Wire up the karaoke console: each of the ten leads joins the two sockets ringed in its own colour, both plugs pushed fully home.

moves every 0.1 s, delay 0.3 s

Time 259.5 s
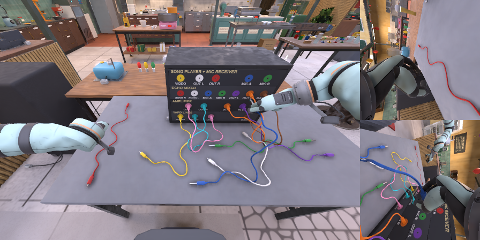C545 R565572328491585552401495491000t517538590i516545590m505538552e631567255 L421604324448585507495505400014t514479591i514442592m506463562e380541265 E500535

R457505524501504501500
R463508525501503501500t502518486i504484488
R476511525501502500500
R488514524
R495515522501501500500
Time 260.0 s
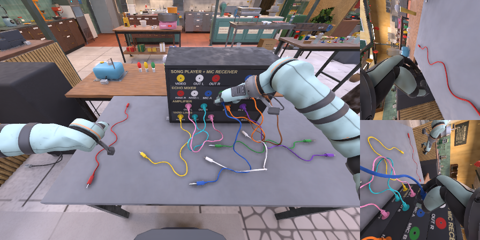C545 R542575342495585552400494499000t516538590i516545591m505538552e617569276 L421604324448585507495505400014t514479591i514442592m506463562e380541265 E500535

R499514519
R500508511
R500502502500500500500
hold
hold
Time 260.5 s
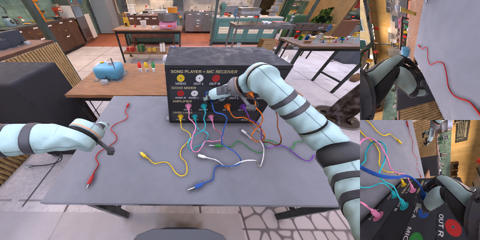C545 R537583355496585553400495502000t516538590i516545591m505538552e606573283 L421604324448585507495505400014t514479591i514442592m506463562e380541265 E500535

hold
R500498484
R500499469e513506487
R501503458500503500500
R501509455500507500500
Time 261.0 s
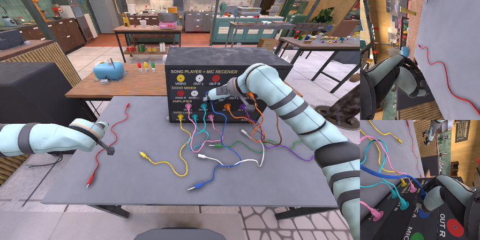C545 R537583354496585553400495502000t516538590i516545591m505538552e606574283 L421604324448585507495505400014t514479591i514442592m506463562e380541265 E500535

R500517466500512500500
R500523481500516500500
R500526489499518500500
R500526491499518500500
R501525490500518500500e493522495
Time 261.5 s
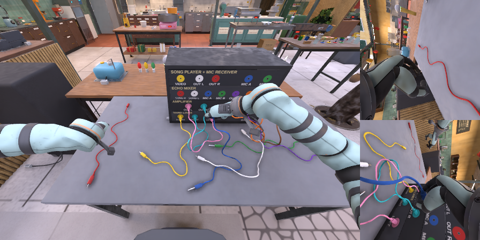C545 R537589336504584553401495516000t516538590i516545591m505538552e615577274 L421604324448585507495505400014t514479591i514442592m506463562e380541266 E500535

R501524490500518500500
R501525490500518500500
R501525491500518500500
R501525491500518500500
R500525491500518500500
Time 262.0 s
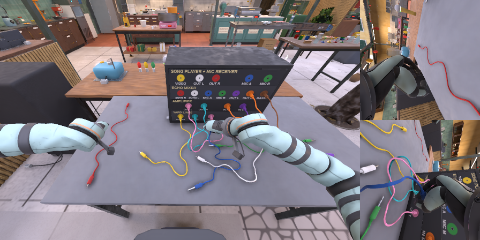C545 R538604330522585548413495548000t516538590i516545591m505538552e613587270 L421604324448585507495505400014t514479591i514442592m506463562e380541265 E500535

R500526491500516500500
R501526493500513500500
R501525495501508500500
R500525497501504499500
R501523499
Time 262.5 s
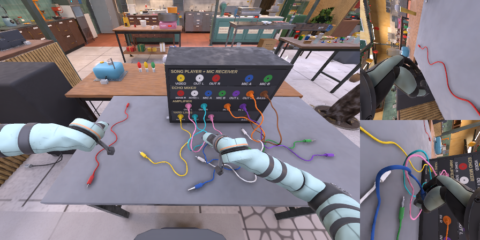C545 R539619326536585539433495574000t516538590i516545591m505538552e606601266 L421604324448585507495505400014t514479591i514442592m506463562e380541265 E500535

R500520499i504485489
R500511499t500510492i502490493m500500502
R500502499t499495498i500502499m500499505
Rt498485500i499511500m500497508
Rt498484501i498513501m500498509
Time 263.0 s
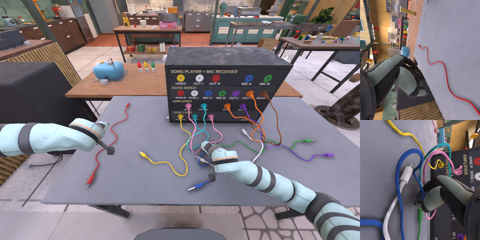C545 R539632325539584537437495578000t516538590i516545591m505538552e603607261 L421604324448585507495505400014t514479591i514442592m506463562e380541265 E500535

Rt498485502i498512500m500499508
Rt499493501m500501505
Rt500498500i500501500m500501502
Ri500499500
Rm500500499
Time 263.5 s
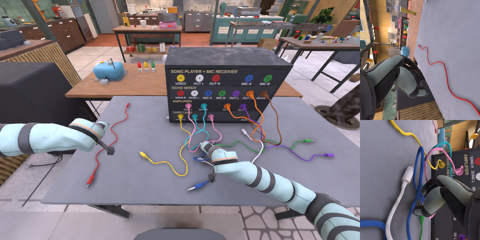C545 R539632325538584537437495577013t514521591i514558591m505536562e603607261 L421604324448585507495505400014t514479591i514442592m506463562e380541265 E500535

R501499499i500499500
hold
hold
hold
hold
hold
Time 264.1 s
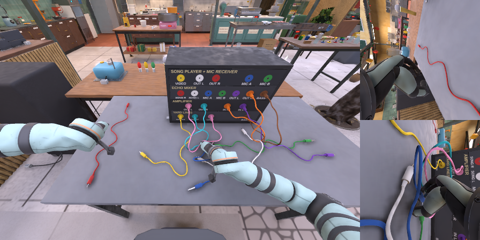C545 R539632325539584537437495577014t514521591i514558591m505537562e604607261 L421604324448585507495505400014t514479591i514442592m506463562e380541265 E500535

hold
R500488499
R500477499
R500475499
R500478499
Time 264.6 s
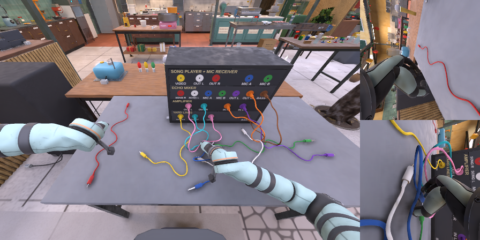C545 R539632325538585537437495577014t514521591i514558591m505537562e604607261 L421604324448585507495505400014t514479591i514442592m506463562e380541265 E500535

R501486500
hold
hold
hold
R500504501500496500500
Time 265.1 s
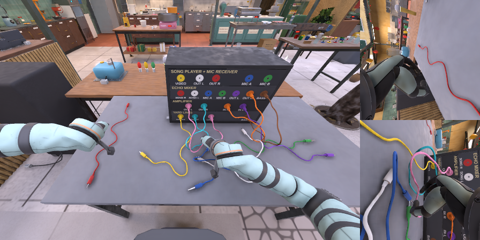C545 R539622325538584537437495577014t514521591i514558591m505537562e603605264 L421604324448585507495505400014t514479591i514442592m506463562e380541265 E500535

R500510504500493500500t500503499i501497499m500500499
R501514505500492501500t500502499i500498500m500500501
R501515504500492501500m500500501
R500516502500495500500t500504499i500496499m500500498e506495498
R501515500500498500500t500499500i500499500m500500499e502499498
R500508499t500502499i501497499m500500499
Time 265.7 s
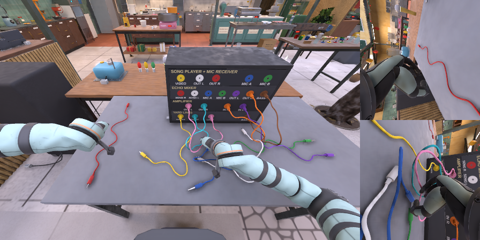C545 R539626327535585540431495572011t515522590i515556591m505537562e606603263 L421604324448585507495505400014t514479591i514442592m506463562e380541265 E500535

Rt500499501i500501501m500500501
hold
Rt500501501i500498501m500500501
Rt500504500i500495500
Rt500505500
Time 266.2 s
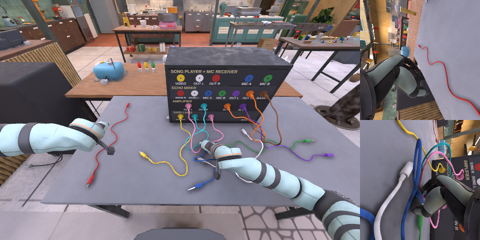C545 R539632328533585542427495568008t515524590i515554591m505536561e607603262 L421604324448585507495505400014t514479591i514442592m506463562e380541265 E500535

Ri500495500
Rt500498500i500499500
Rt500501498i500497498m500500499
Rt500505497i501494496m500500497
Rt501508497i502492496
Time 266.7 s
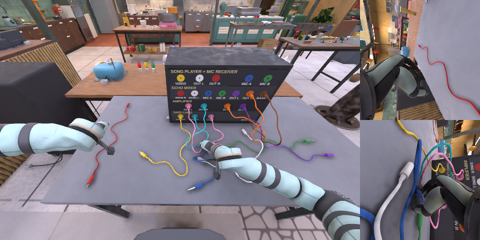C545 R539632328533585542427495568004t515527591i515551592m505536562e607603262 L421604324448585507495505400014t514479591i514442592m506463562e380541265 E500535

Rm500500497
Rm500500497
Rt501506498
Rt501503499i500496499m500500497
Ri499497499
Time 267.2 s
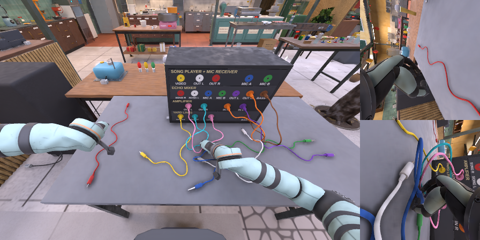C545 R539632328533585542427495568002t514528590i516549591m505536559e607603262 L421604324448585507495505400014t514479591i514442592m506463562e380541265 E500535

R501497498t501504498i500496498
R501487492t501508497i501493497m500501499
R500475485t501509496i502491496m500501498
R500464480
R500457478t501511495i502490494
